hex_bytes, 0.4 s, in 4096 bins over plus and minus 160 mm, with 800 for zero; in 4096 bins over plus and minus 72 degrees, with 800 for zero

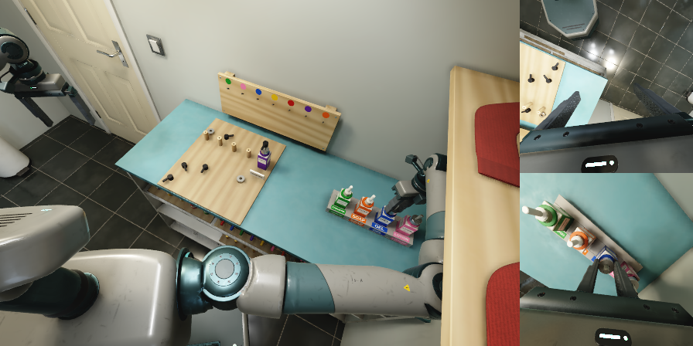R 525 760 374, 0 100 0, 100 0 9, 35. L -635 587 602, 0 100 0, -99 0 -11, 128. Base. Camera 894, 3 82 57, 100 -4 0

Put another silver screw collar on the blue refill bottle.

801804804800800D53C63800800800800800800000800800800
